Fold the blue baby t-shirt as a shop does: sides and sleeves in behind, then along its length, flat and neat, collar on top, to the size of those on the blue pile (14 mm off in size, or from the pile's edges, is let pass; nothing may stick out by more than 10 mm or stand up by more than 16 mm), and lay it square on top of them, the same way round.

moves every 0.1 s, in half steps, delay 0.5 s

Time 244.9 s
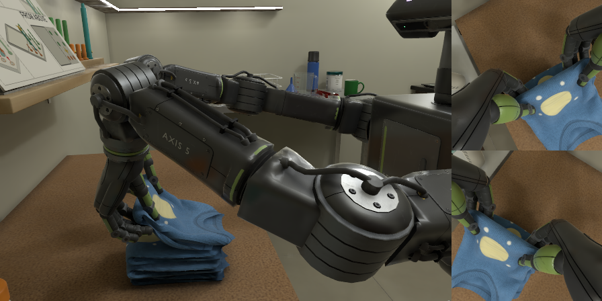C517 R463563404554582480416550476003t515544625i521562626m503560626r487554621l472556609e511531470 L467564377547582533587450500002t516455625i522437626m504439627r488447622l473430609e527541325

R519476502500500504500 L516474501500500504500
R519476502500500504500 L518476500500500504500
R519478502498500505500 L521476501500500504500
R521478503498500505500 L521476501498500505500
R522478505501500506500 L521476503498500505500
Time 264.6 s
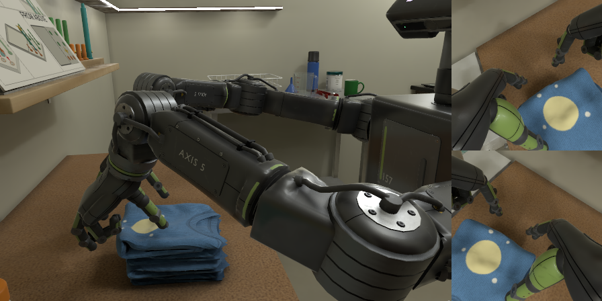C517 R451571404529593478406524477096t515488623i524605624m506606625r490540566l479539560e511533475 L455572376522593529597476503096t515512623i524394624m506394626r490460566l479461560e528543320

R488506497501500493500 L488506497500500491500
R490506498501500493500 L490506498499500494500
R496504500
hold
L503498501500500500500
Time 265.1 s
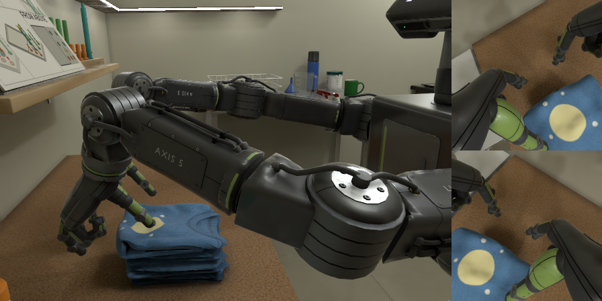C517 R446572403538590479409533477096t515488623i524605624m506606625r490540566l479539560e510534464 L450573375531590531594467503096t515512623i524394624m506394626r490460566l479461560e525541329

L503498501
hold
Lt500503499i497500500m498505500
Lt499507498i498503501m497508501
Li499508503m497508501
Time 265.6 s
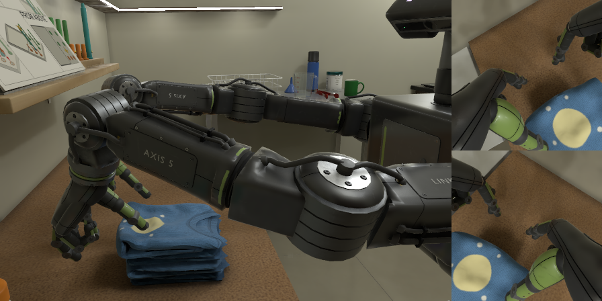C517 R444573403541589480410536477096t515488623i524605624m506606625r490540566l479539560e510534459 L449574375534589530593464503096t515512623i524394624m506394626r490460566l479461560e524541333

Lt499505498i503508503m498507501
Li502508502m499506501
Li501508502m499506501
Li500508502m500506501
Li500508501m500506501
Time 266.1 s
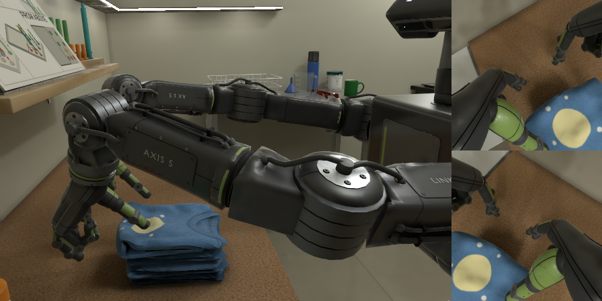C517 R444573403541589480410536477096t515488623i524605624m506606625r490540566l479539560e510534459 L449574375534589530593464503096t514518621i522397625m504401626r490460566l479461560e524541333

Li499508501m500506501
Li499508501m500506501
Li499508500m500506500
Li499508500m500507500
Li499508500m500507500
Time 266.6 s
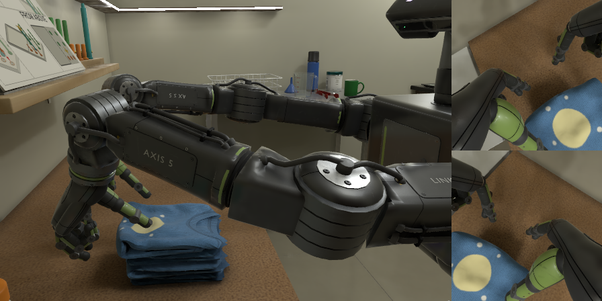C517 R444573403541589480410536477096t515488623i524605624m506606625r490540566l479539560e510534459 L449574375534589530593464503093t514520620i524412629m503411628r490460566l479461560e524541333

Rt499494498i497502499m498495500 Li499508500m501506500
Rt499492497i498498501m497492501 Li500508500m501506500
Ri499492502m497492501 Lm501506500
Ri502492502m498494501 Li500501500m500506499
Ri502492502m499494501 Li500498500m500507499
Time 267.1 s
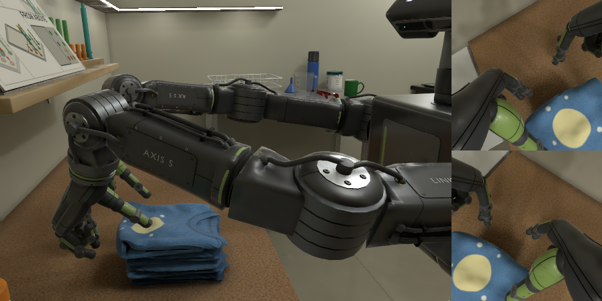C517 R444573403541589480410536477096t515488623i524605624m506606625r490540566l479539560e510534459 L449574375534589530593464503083t514520620i522424629m503420628r490460566l479461560e524541333

Ri501492502m499494501 Li500497500m500506499
Ri500492502m500494501 Lm500506499
Ri500492501m500494501 Lm500506499
Ri500492501m500494501 Lm500506499
Ri499492501m500494501 Lm500506499
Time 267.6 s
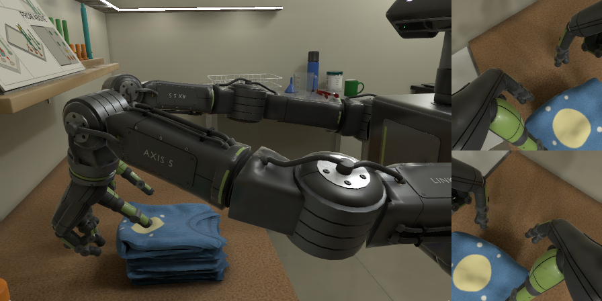C517 R444573403541589480410536477096t514480620i524597626m503596627r490540566l479539560e510534459 L449574375534589530593464503074t514520620i522432629m503431628r490460566l479461560e524541333

Ri499492500m500494500 Lm501505499
Ri499492500m501494500
Ri499492500m501494500 Lm500501499
Ri499492500m500494500
R503502501i500492500m500494500 L504502498
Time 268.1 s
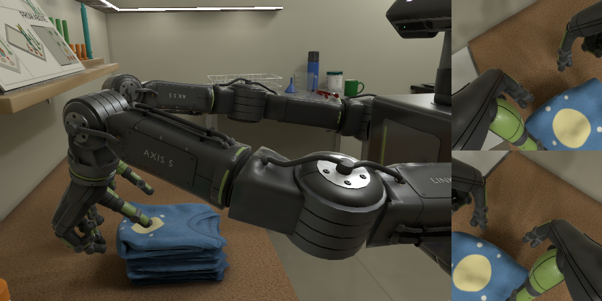C517 R444573403541589480410536477090t514480620i523585629m502586628r490540566l479539560e510534459 L449574375534589530593464503068t514520620i522433629m503440626r490460566l479461560e524541333

R504504503i500492499m500494500 L504504498
R504508503i500492499m500494500 L501508497
R501508502501500497500i499492499m500494499 L501508497501498497500
R501510502i499493499m500494499 L504510498
R503510501i499497499m501494499 L504510500
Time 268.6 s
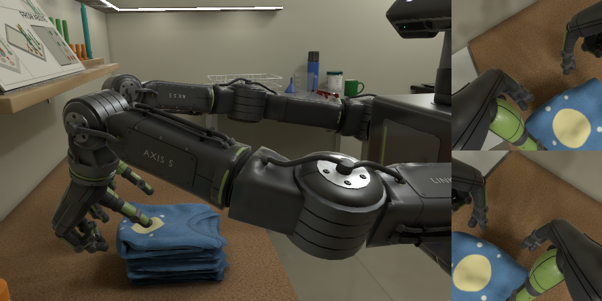C517 R444573403541589480410536477079t514480620i522571629m503577628r490540566l479539560e510535459 L449574375534589530593464503067t514520620i522433629m504443625r490460566l479461560e524541333

R504510503m501494499 L504510498
R504508500499500498500i500500499m501494499 L503508501499500498500
R504508500i500498499m500494499 L504508500
R507508501501500497500i500497499m500494499 L507508501501502497500
R508508503 L506508499
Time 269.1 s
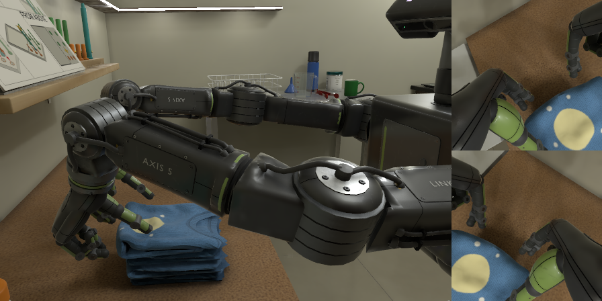C517 R444576403542588480410538477069t514480620i521560627m503567627r490540566l479539560e509536459 L449577375535588531593463503067t514520620i522433629m504443625r490460566l479461560e524543333

R507506501 L505504502
L504500500
hold
hold
hold
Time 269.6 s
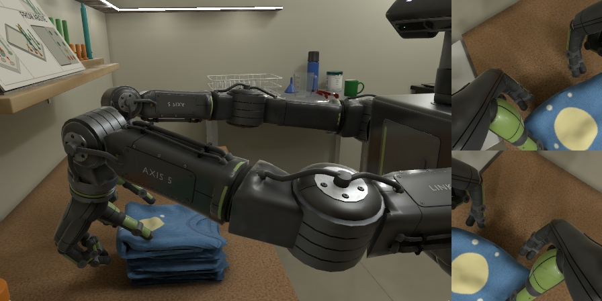C517 R445579404544588480411539477063t514480620i521558626m504558626r490540566l479539560e509538460 L450580375537588531592461502067t514520620i522433629m504443625r490460566l479461560e524544333

hold
L503498501
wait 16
Li500496500
hold
hold
Li500496500
Li501496500
hold
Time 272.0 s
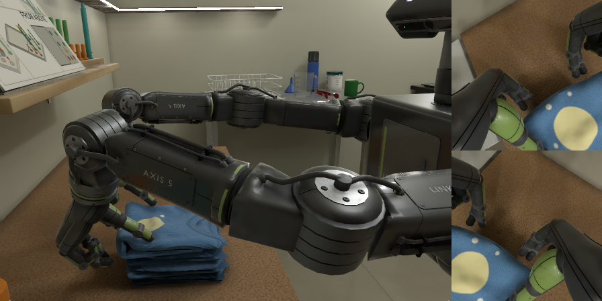C517 R445579404544588480411539477063t514480620i521558626m504557626r490540566l479539560e509538460 L450580375537588531592461502067t514520620i522432629m504443625r490460566l479461560e524544332

Li501496500
Li500496500
hold
Li500496500
hold
Li500496500
Li500496500
hold
Li501498500
Li501498500
hold
hold
Li500496500
hold
hold
Li500496500
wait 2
R506500499499500498500 L505500502i501496500
R508502498 L508502503502500499500
R509502500499500498500 L508502503
R511500499 L511502504501500497500i500496500e503496496
R512500501499500498500 L511500504501500497500
R512498503499500498500 L512498501
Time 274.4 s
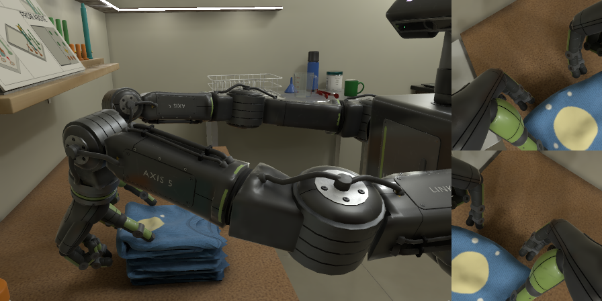C517 R445580403544587480411540477063t514480620i521558626m504557626r490540566l479539560e509538460 L450580375537588531592461502064t514520620i521438628m504443625r490460566l479461560e524545332

R514498502499500498500 L512496503501500497500i500496500
R513496500501500497500 L512496503
R510492502500500496500 L510492502501500497500
R507488501 L508490498501500497500i501496501
R507486501501500497500 L507486501501500497500
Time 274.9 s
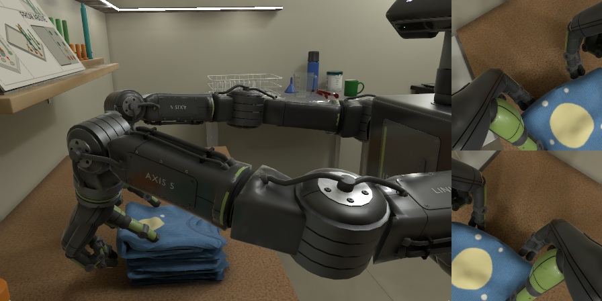C517 R447580403546587480412541477063t514480620i521558626m504557626r490540566l479539560e509538463 L452581376538587532591459502064t514520620i521439628m504443625r490460566l479461560e525545330

R507486501 L507486501501500497500
R507486501 L509486500
R510488502501500497500 L509486500499500498500i500501500
R510488502 L510488502
R509488500499500498500 L510488502501500497500
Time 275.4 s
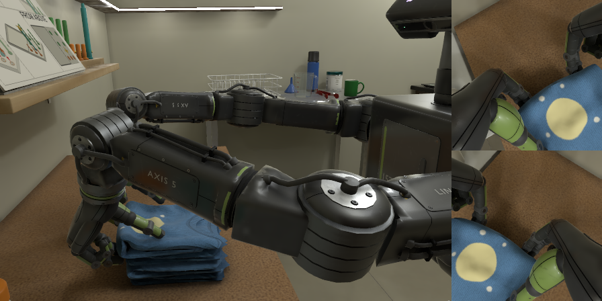C517 R449578404548585480413544477063t514480620i521558626m504557626r490540566l479539560e509538463 L454580376541585533590457502065t514520620i522436629m504443625r490460566l479461560e525544330

R509488500498500496500 L509488500500500496500i500499500
R507488501500500496500 L507490501500500496500
R507488501 L507490501500500496500i500498500
R507488501501500497500 L507488501501500497500i500496500
R507490501500500496500 L507488501501500497500i500496500
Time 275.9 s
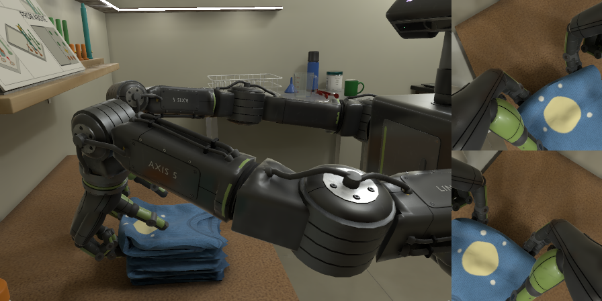C517 R451576404550584480414545477063t514480620i521558626m504557626r490540566l479539560e509536464 L456576376542584533589455502065t514520620i522436629m504443625r490460566l479461560e525543329

R506490499 L506490499501500497500i500496500
R504490500501500497500 L504490500501500497500
R504492500 L504492500
L503494501i501496500
R504496503
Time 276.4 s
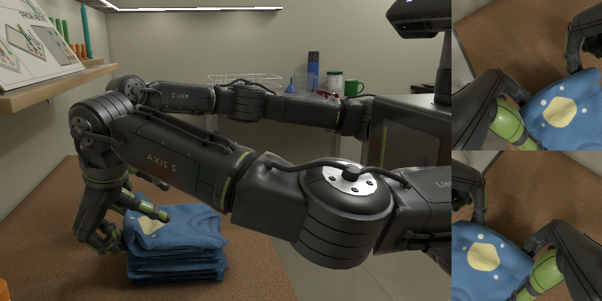C517 R452573404552583480415548477063t514480620i521558626m504557626r490540566l479539560e510535463 L457574377545583533588452501065t514520620i522438628m504443625r490460566l479461560e525541330

L503498501
R503498501 Li500496500
hold
hold
Li500496501
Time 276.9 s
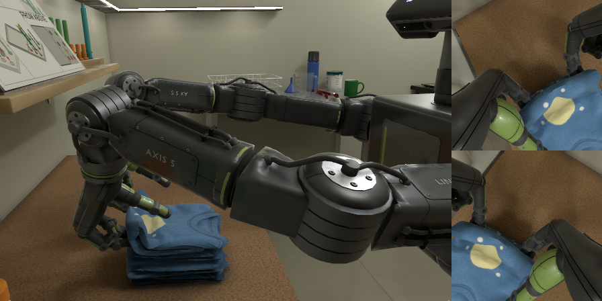C517 R453572404554582480416550477063t514480620i521558626m504557626r490540566l479539560e510534462 L458572377546582534587450501064t514520620i522439628m504443625r490460566l479461560e525540331

hold
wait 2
Li500501500
hold
R502500499500500504500 L502498499499500503500
R502500499499500507500 L502498499499500507500i500499500
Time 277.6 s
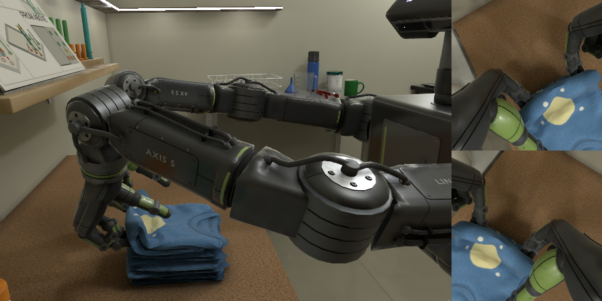C517 R453572404554582480416550477063t514480620i521558626m504557626r490540566l479539560e510534462 L458573377546582534587450501066t514520620i522436629m504443625r490460566l479461560e525540331

R502498499498500510500 L500498500498500510500
R502498499498500510500 L500498500499500512500i500498500
R500498500498500510500 L500498500499500512500i501497500
R500498500498500510500 L500498500498500510500
R501498502500500509500 L500496500500500509500
R500498500499500507500 L503496501501500506500i500496500
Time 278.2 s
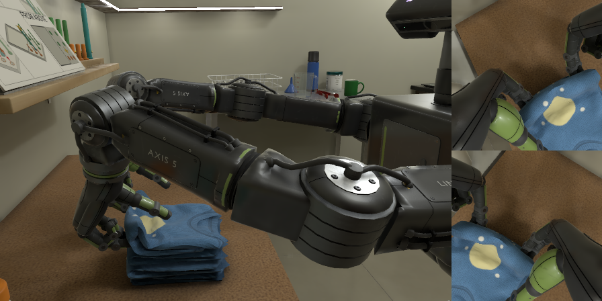C517 R453572404550584480414546477063t514480620i521558626m504557626r490540566l479539560e510534465 L457573376543584533589454502065t514520620i521437628m504443625r490460566l479461560e525541329

L502498499
R503498501
Li500496500
hold
Rt501518505i503494500m502495500 Lt501482504i503511497m503504500
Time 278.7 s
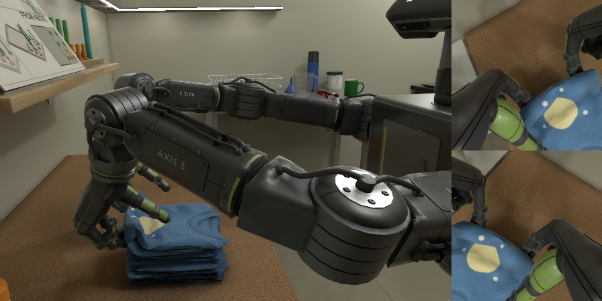C517 R452572404543588479411538477063t514480620i521558626m504557626r490540566l479539560e510535469 L457573376535588532593462502064t514520620i522439628m504443625r490460566l479461560e527542325

R502500499 L503498501i502514496
Ri502493499m502494499 L503500501t501485503m502504500
R504500500t500507500i500493498m501494499 Lt500491501m500505500
R504500500t500504500m500494500 L504500498t500493500m500505500
R503500501t500503499m500496500 L504500500t500494500m500505500
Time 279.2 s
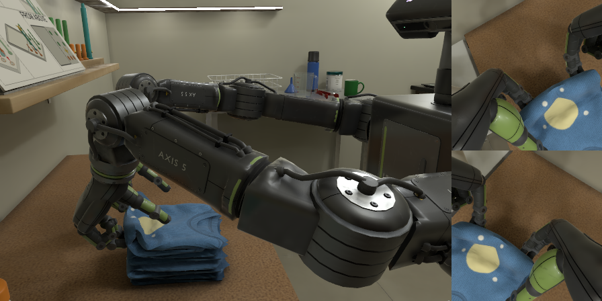C517 R452572404543588479410538476058t514484621i522557626m505556626r490540566l479539560e510535470 L456573376535588532593462502058t514516621i522443627m505444625r490460566l479461560e527542325

R503500501t500505500i500499500 L503500501t500493500i502496502m500504500
Rt500505500 Lt500491500
Rt500507500 Lt500488500
Rt500509500i500501501 Lt500487500
Rt500513500 Lt500487500
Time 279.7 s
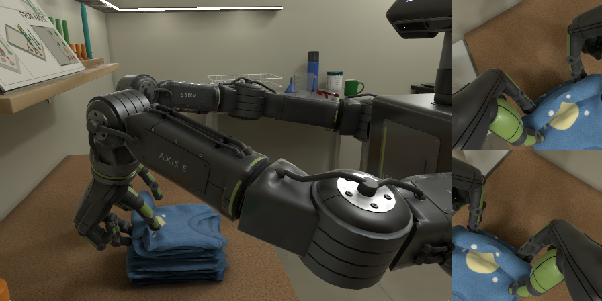C517 R452573404543588479410538476031t515501624i524547624m506547626r490540566l479539560e510535470 L457574376535588532593462502027t515496624i522458623m507451625r490460566l479461560e527543325

Rt500513500 Lt500489500
Rt500512500 Lt500490500
Rt500511500 Lt500491500
Rt500509500 Lt500490499
Rt500509500 Lt500494499
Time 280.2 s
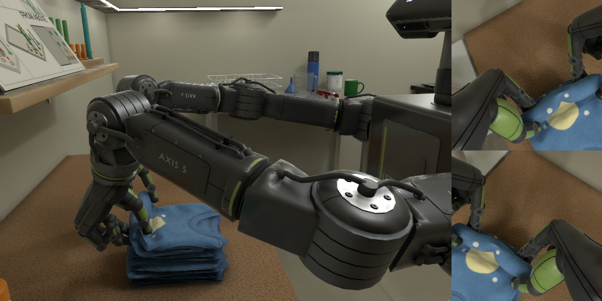C517 R452573404543588479410538476020t515512624i524547625m507547625r490540566l479539560e510535470 L457574376535588532593462502011t515480624i523454624m506454625r490460566l479461560e527543325

Rt500509500 Lt500489498i499503499m499505498r500500499l500500499
Rt500510499 Lt501484496i498506498m499507496r500500497l500500497
Rt500508498i499497499m499497498l500500499 Lt501481495i497507497m499509495l501500497
Rt501513497i498494498m499494497r500500498l500501498 Lr500500497
Rt501518495i497492497m499491495r500500497l501500497 Lr500500497l501499497
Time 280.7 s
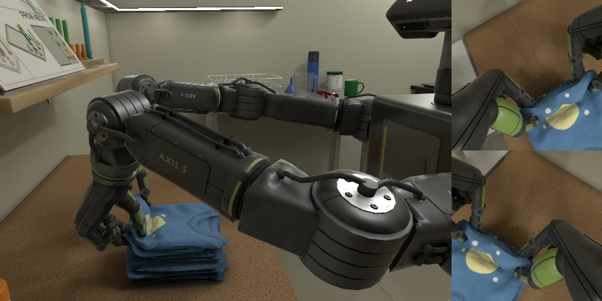C517 R452573404543588479410538476007t515526625i524548625m507548626r490540566l479539560e510535470 L457574376535588532593462502006t515473625i524453625m507452626r490460566l479461560e527543325

Rt502520494m499491495l501501497 Lr500500497
Rr500500497 Lr500500497l500500498
Rr500500497l501500498 Lr500500497l500500498
Ri498492496l500500498 Ll500500498
Rr500500497l500500498 Lr500499497l500499498
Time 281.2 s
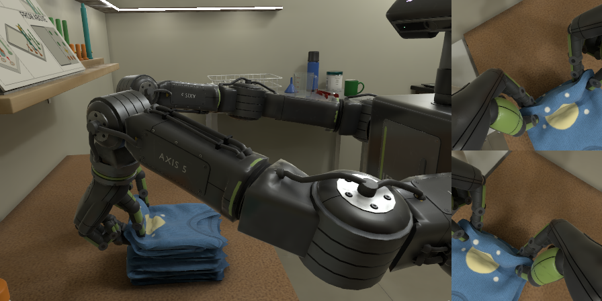C517 R452573404543588479410538476004t515529625i524548625m507549626r490540564l479539558e510535470 L457574376535588532593462502004t516472625i524452625m508453626r490460562l479461556e527543325

Rl500500498 Ll500499498
Ri497491497r500501497l500501498
Rl500501498 Lr499499499l500499499
R504496500r499501498l500501498 L504496500
R507490501 L507490501r499498499
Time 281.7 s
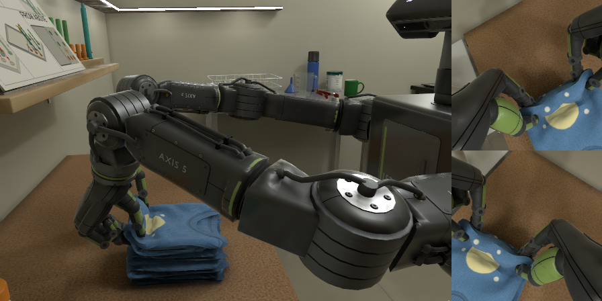C517 R452573404543588479410538476004t515530625i524549625m508549626r491540560l479540555e510535470 L457574376535588532593462502004t516472625i524452625m508453626r490460558l479460553e527543325

R510484502r499501499l500501499 L509484500
R512480501 L512480501
R512480501r500502499 L513480500
R512480501 L513480500t501482495
R514478502 L514478502
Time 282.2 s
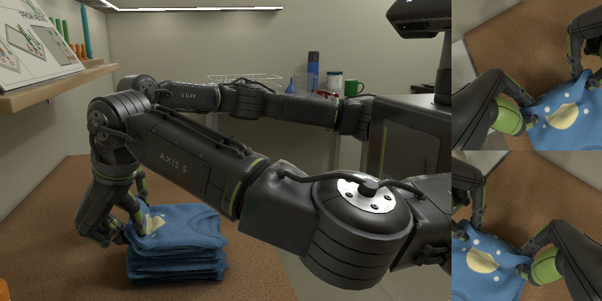C517 R452573404543588479410538476004t515530625i524548625m508549626r490541557l479541552e510535470 L457573376535588532592462502004t516472625i524452625m508453626r490458556l478458551e527543325

R516478501 L514478502
R516478501 L514478502
R516478501 L516478501
R517478503 L518478500
R519476502 L519476502
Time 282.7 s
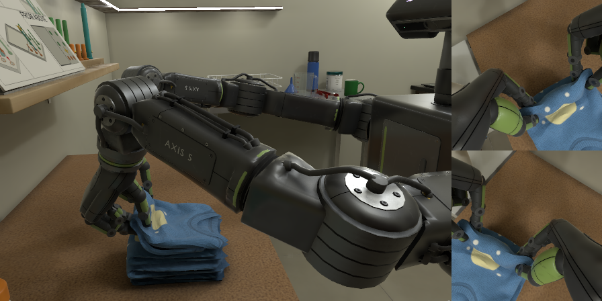C517 R455567404543588479410538476004t515530625i524548625m508549626r490543556l478542551e511532472 L460568377535588532593462502004t516472625i524452625m508453626r490457556l478458551e527541323

R519476502 L520476504499500503500
R519476502501500502500 L521476503e505484491
R521476503 L521476501
R521476503 L521476501
R521478503 L521476503
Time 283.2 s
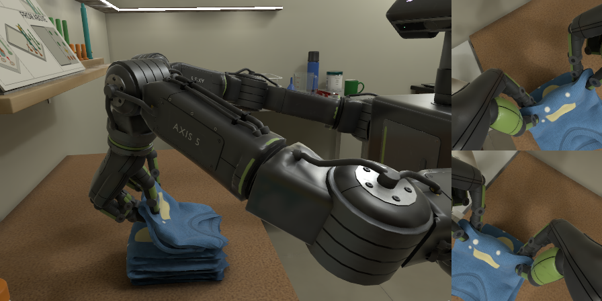C517 R459562405543588479410538476004t515530625i524548625m508549626r490543556l478542551e512530475 L464563377535588532593462502004t516472625i524452625m508453626r490457556l478458551e528539321

R523478502499500503500 L521476503501500502500
R523476502 L523478502
R523476502 L525478501499500503500
R525478501501498502500 L525476501
R525478501 L523476502
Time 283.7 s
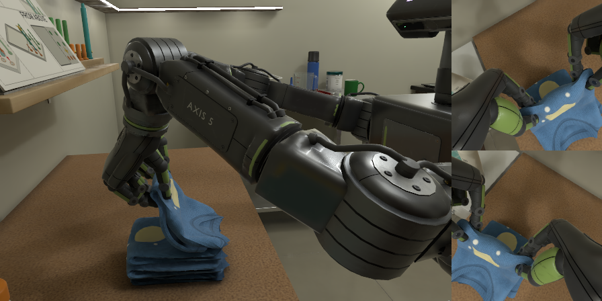C517 R464556405542588479410537477004t515530625i524548625m508549626r490543556l478542551e514527478 L469557378534588532593463502004t516471625i524452625m508453626r490457556l478458551e530535318

R526478503 L525478501501502502500
R526478503498500501500 L525480501
R525480501499500503500 L526480503499500503500
R525480501e510486511 L526480503
R526482503499500503500 L527480501499500503500
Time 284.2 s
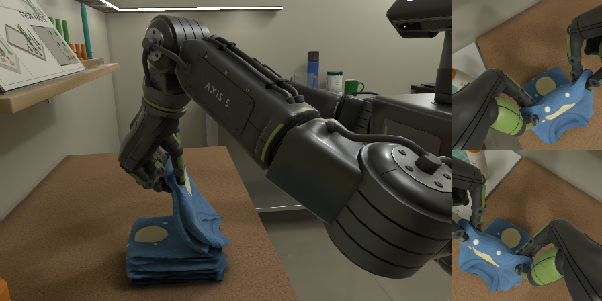C517 R471550406540589479409535476004t515530625i524548625m508549626r490543556l478542551e515524481 L475551378533589531594465502004t516471625i524452625m508453626r490457556l478458551e532533316

R528484502499500503500 L527482501
R528484502499500503500 L528484502501500502500
R528484502499500503500 L529486504500500504500
R528486502499500503500 L528486502
R528486502501500502500 L528486502499500503500
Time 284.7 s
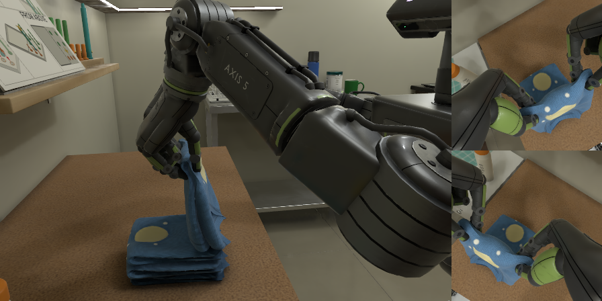C517 R477545407538590478409533476004t515530625i524548625m508549626r490543556l478542551e518521485 L482546379531590531594467502004t516471625i524452625m508453626r490457556l478458551e534531313

R528490502501500502500 L526490503e510490489
R526494503 L526492503
R526496503501500502500 L527494501
R528496502 L528498502501500502500
R529498502 L528500502
